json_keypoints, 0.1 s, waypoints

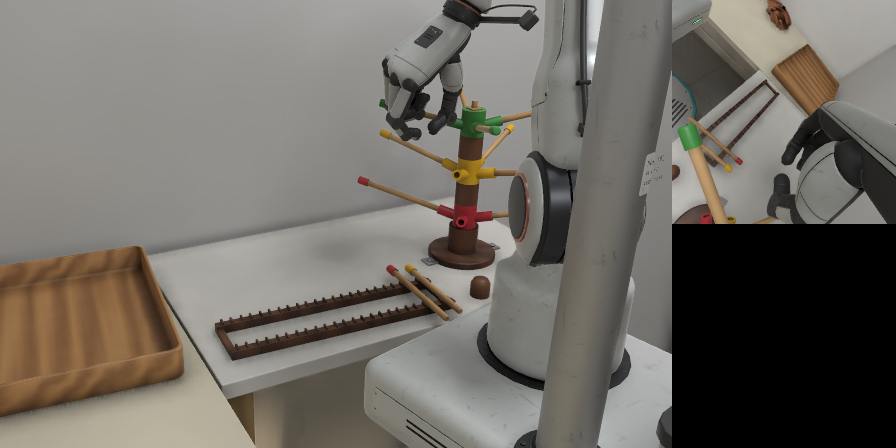R 492 -225 256, 12 -15 -98, 18 98 -13, 5, tips 24 47 155, 26 86 156, 9 62 105, -14 57 94, -30 55 85. Base. Camera -327 658 617, 70 -59 -40, -64 -77 2
{"arm": {"points": [477.9, -206.8, 374.2, 490.2, -237.2, 258.0, 494.6, -212.7, 254.8], "thumb": [24.3, 47.5, 154.8], "index": [25.5, 85.6, 156.4], "middle": [9.2, 62.1, 105.5], "ring": [-13.9, 57.1, 94.0], "little": [-30.0, 55.3, 84.7]}, "base": [0.0, 0.0, 0.000]}

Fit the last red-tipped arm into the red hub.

{"arm": {"points": [464.8, -183.5, 333.4, 464.7, -213.0, 216.4, 469.5, -187.8, 212.9], "thumb": [23.4, 46.3, 154.7], "index": [25.4, 86.1, 157.1], "middle": [9.2, 62.2, 105.7], "ring": [-13.7, 57.2, 93.8], "little": [-30.4, 55.1, 85.1]}, "base": [-0.6, 0.1, 0.000]}
